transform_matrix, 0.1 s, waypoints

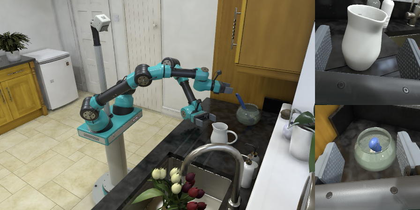R 862 194 1155, 90 40 -18, 41 -91 6, 76. L 805 -48 1028, 86 -49 14, -50 -87 0, 94. Camera 1120 -1214 1748, -44 78 -46, 88 48 -3
right matrix: 0.138 0.412 0.901 0.862 0.128 -0.909 0.396 0.194 0.982 0.061 -0.179 1.155; gripper: 0.076
left matrix: -0.123 -0.496 0.860 0.805 0.074 -0.868 -0.490 -0.048 0.990 0.003 0.144 1.028; gripper: 0.094

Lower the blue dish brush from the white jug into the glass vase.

right matrix: 0.138 0.411 0.901 0.829 0.134 -0.909 0.394 0.185 0.981 0.066 -0.181 1.173; gripper: 0.089
left matrix: -0.117 -0.503 0.857 0.783 0.076 -0.865 -0.497 -0.035 0.990 0.007 0.140 1.029
